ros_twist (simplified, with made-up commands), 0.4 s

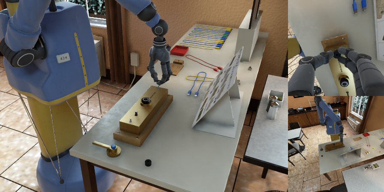R 586 201 135, -1 0 -100, 100 -1 -1, 12, tips 0 -19 176, 15 16 178, -15 17 177. Base. Camera 1390 -781 816, -58 63 -52, 74 67 -1

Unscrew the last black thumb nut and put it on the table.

twist: {linear: {x: 0.189, y: 0.047, z: 0.006}, angular: {x: -0.01, y: -0.01, z: -1.46}}
gripper: {position: 0.000}
thumb: {thumb_x: 0.000, thumb_y: 0.012, thumb_z: -0.004}
index: {index_x: 0.000, index_y: -0.008, index_z: -0.003}
middle: {middle_x: 0.000, middle_y: -0.008, middle_z: -0.001}
cmd_vel: {linear: {x: 0.000, y: 0.000}, angular: {z: 0.000}}
